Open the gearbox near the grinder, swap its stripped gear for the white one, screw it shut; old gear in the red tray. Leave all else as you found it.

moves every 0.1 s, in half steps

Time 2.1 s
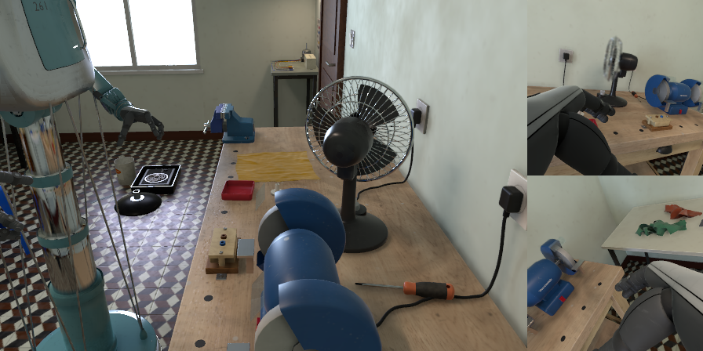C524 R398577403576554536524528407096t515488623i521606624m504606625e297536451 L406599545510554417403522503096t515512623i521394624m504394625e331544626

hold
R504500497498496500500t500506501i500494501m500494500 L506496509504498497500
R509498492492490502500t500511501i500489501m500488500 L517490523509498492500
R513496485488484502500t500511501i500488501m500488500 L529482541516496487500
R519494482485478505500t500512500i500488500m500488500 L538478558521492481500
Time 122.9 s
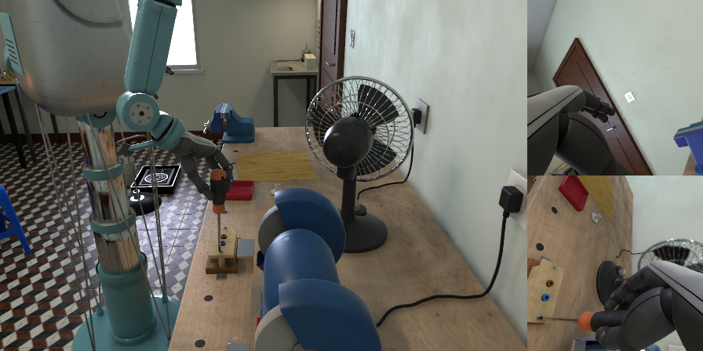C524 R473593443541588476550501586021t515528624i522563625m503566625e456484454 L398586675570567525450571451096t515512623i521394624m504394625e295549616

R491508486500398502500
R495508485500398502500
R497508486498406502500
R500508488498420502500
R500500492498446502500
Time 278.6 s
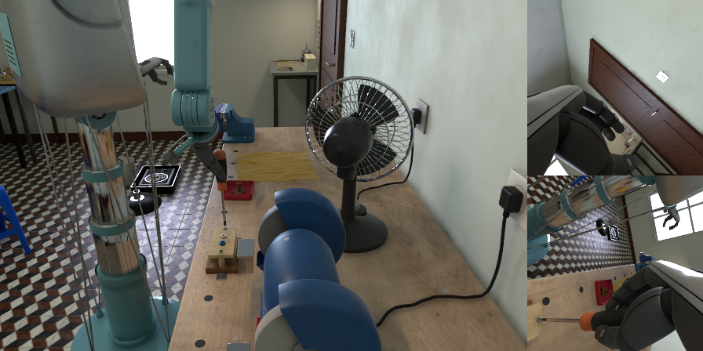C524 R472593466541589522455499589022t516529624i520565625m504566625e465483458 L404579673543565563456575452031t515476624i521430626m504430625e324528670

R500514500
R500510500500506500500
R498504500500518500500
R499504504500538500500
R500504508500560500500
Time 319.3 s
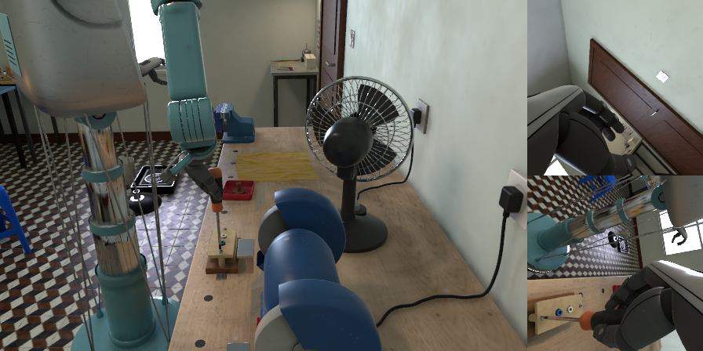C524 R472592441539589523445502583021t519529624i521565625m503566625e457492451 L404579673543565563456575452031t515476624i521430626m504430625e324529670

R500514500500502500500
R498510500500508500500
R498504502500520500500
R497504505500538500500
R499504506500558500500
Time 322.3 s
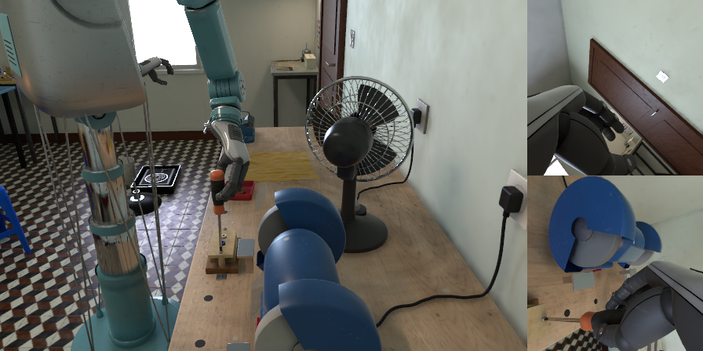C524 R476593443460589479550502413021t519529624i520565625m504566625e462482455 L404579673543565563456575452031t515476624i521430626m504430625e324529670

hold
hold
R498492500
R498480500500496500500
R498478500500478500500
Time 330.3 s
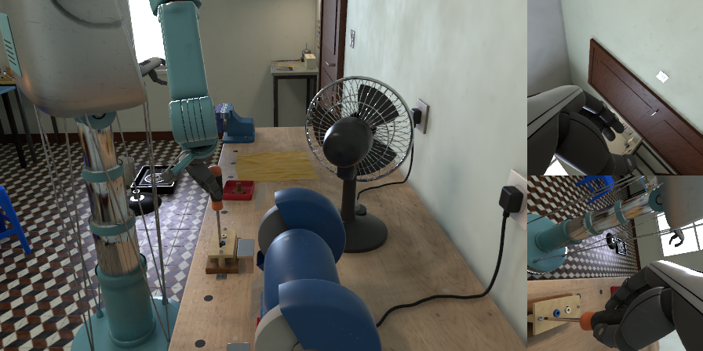C524 R472591441538589525444501583021t519529624i521565625m504566625e457492451 L404579673543565563456575452031t515476624i521430626m504430625e324528670

hold
hold
R500500500498502500500
R500502502
R500506500498500500500
R500512500
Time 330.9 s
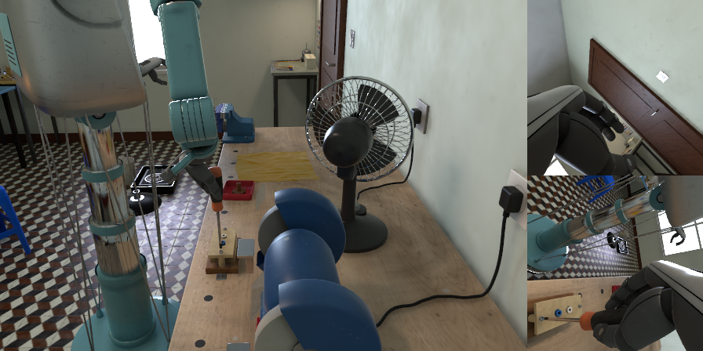C524 R472592441538589524445501583021t519529624i521565625m504566625e457492451 L404579673543565563456575452031t515476624i521430626m504430625e324528670

R500516500
R500512500500504500500
R498504502500510500500
R497504505500528500500
R497504507500552500500
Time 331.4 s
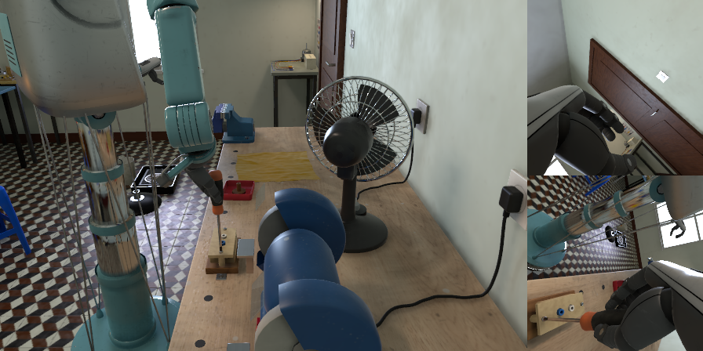C524 R472594441539589522450501586021t518529624i521565625m504566625e456493451 L403579673543565563456575452031t515476624i521430626m504430625e324528670

R498504509500574500500
R500504508500592500500
R500502508500600500500
R502504510500602502500
R504504509500602502500t503518494
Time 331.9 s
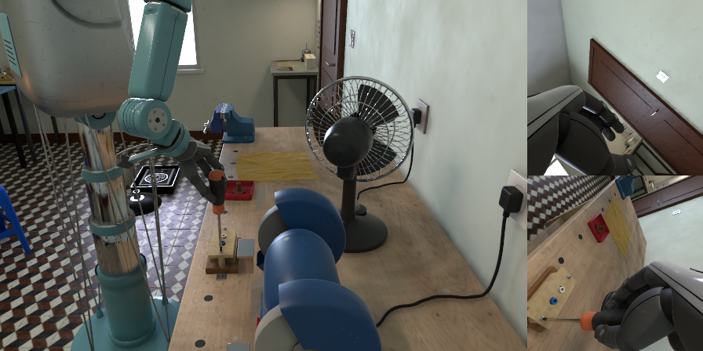C524 R473594443542589485533501595021t517529624i521565625m504566625e460486453 L404579673543565563456575452031t515476624i521430626m504430625e324528670

R504504507498602500500
R507504507498602500500
R509504506500602502500
R509504504500602502500
R508504500500602500500e508494509
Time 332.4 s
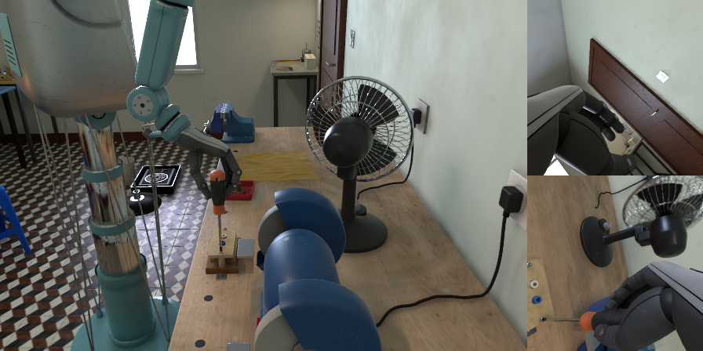C524 R474594443512589457596501529021t518529624i521565625m504566625e462481456 L404579673543565563456575452031t515476624i521430626m504430625e324528670

R510504498500602500500
R509502496500602500500
R509504496502602500500
R509504494500602500500
R505504495500594502500
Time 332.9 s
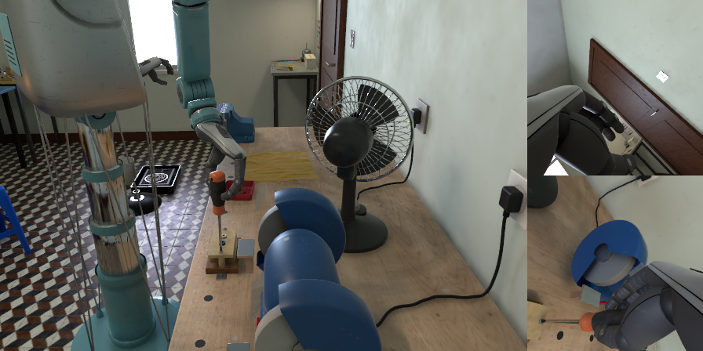C524 R476594442473590464580500440021t518529624i521565625m504566625e462481456 L404579673543565563456575452031t515476624i521430626m504430625e324528670

R503504495502580502500
R502496498502552500500
R498484500500524500500
R498476500500492500500
R496480503500462500500
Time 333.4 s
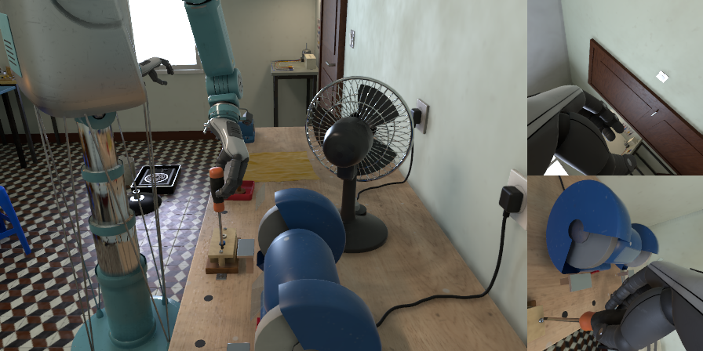C524 R476592442462590478551501414021t519529624i521565625m504566625e462479456 L404579673543565563456575452031t515476624i521430626m504430625e324528670

R495488505498434500500
R491496508498412500500
R489498506500400500500
R489500506500396502500
R487500505500396502500e502506502
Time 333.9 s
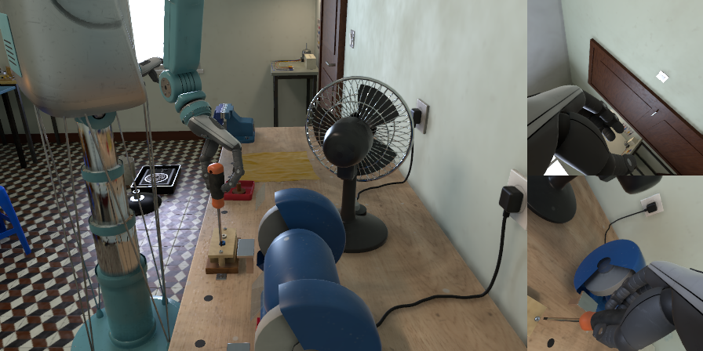C524 R475590443490589456598501479021t519529624i521565625m504566625e463475458 L404579673543565563456575452031t515476624i521430626m504430625e324528670

R488500500500394500500e502512500
R487500498500392500500e499520496
R489500494502390500500
R488500492502388500500
R490500490500388500500
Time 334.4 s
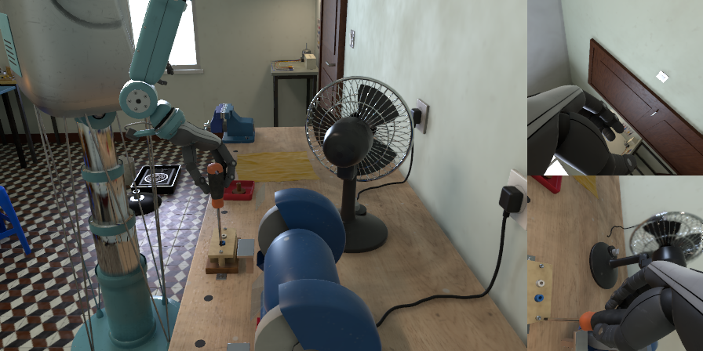C524 R473590443528590465577501564021t519529624i521565625m504566625e462480456 L404579673543565563456575452031t515476624i521430626m504430625e324528670

R492500489498388500500
R496500489500386500500
R498500488500390502500
R498500488498402502500
R500498490500418500500
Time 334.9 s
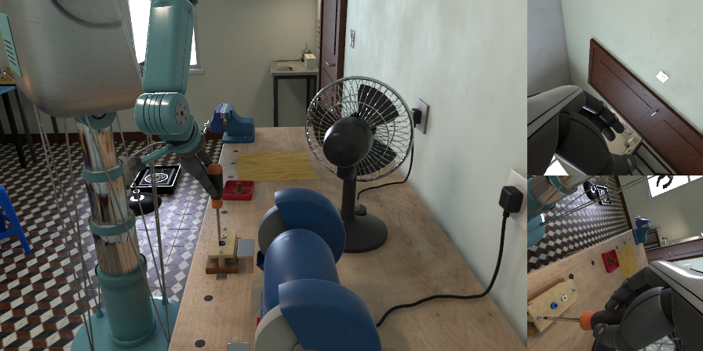C524 R472590441543590509476501597021t519529624i521565625m504566625e459487453 L404579673543565563456575452031t515476624i521430626m504430625e324528670

R502498491500436500500
R501502496500456500500
R500506498500478500500
R500508500
hold
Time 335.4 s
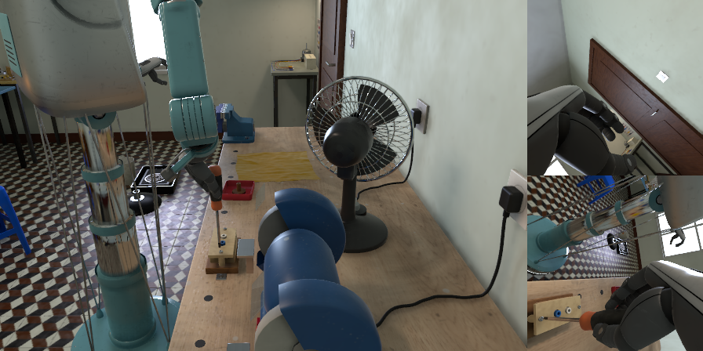C524 R472591440538589524444501583021t519529624i521565625m504566625e457491451 L404579673543565563456575452031t515476624i521430626m504430625e324528670

hold
hold
R500504500
R500510498
R498514500m500495499
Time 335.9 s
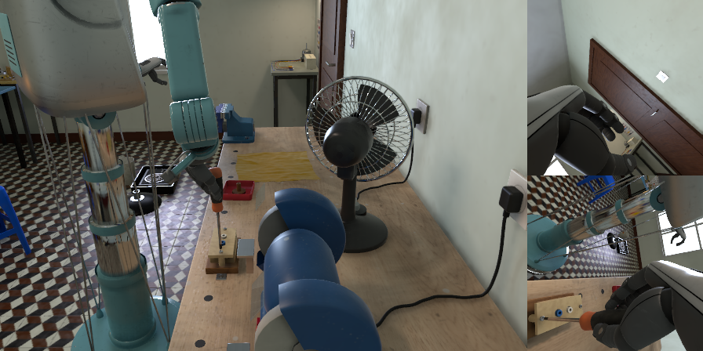C524 R472592441538590524445501583021t519529624i521565625m504566625e456493451 L404579673543565563456575452031t515476624i521430626m504430625e324528670

R500514500500502500500
R500510502500508500500
R498508502500516500500
R499508504500538500500
R497508507500562500500
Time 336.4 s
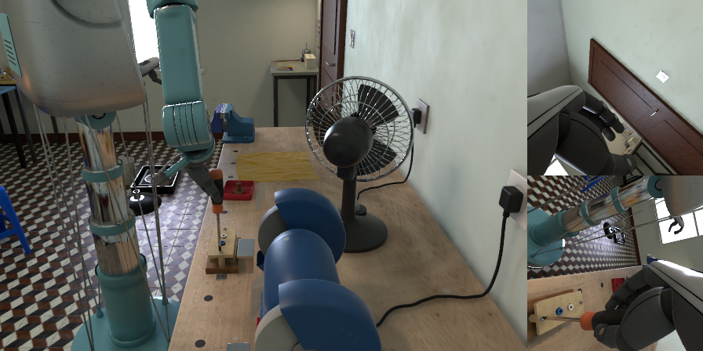C524 R473593441541589519457501590021t518529624i521565625m504566625e456492451 L403579673543565563456575452031t515476624i521430626m504430625e324528670

R496508509498582500500
R498508509498594500500
R500508508500602502500
R504508507500604500500
R506508507500602500500
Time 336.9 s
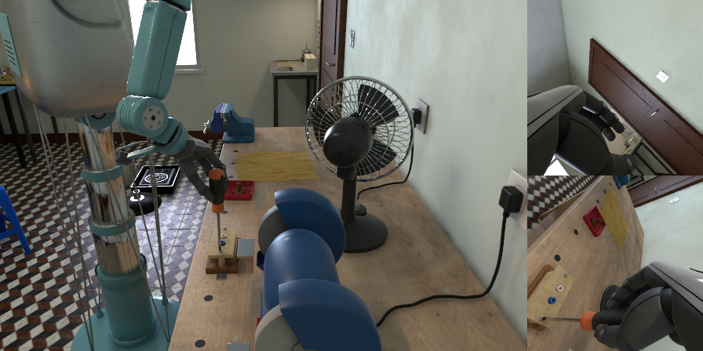C524 R473593443543589485531501595021t518529624i521565625m504566625e460485454 L403579673543565563456575452031t515476624i521430626m504430625e324529670

R506508507500602502500
R507508505500602502500
R507508505500602502500
R509508502500602502500e508492509
R508508500500602502500
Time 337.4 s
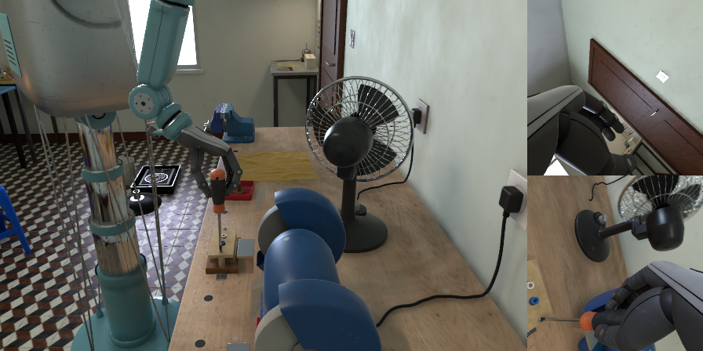C524 R475593443510589456598500522021t517529624i521565625m504566625e462480456 L403579673543565563456575452031t515476624i521430626m504430625e324529670

R508508498500602502500
R507508496502602500500
R507508494502602500500
R507508493502600502500
R503508495502588502500
